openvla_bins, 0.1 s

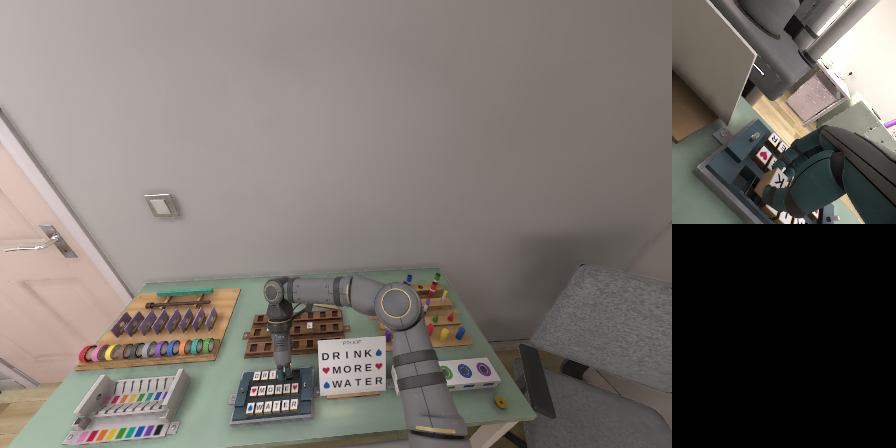R -131 390 607, 0 85 53, 6 53 -84, 17, tips 13 24 104, 18 53 105, 3 54 105. Base. Camera 723, 0 -85 -53

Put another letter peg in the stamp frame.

128 128 128 128 128 128 6 128 128 128 128 128 128 128 128 128 128 128 128
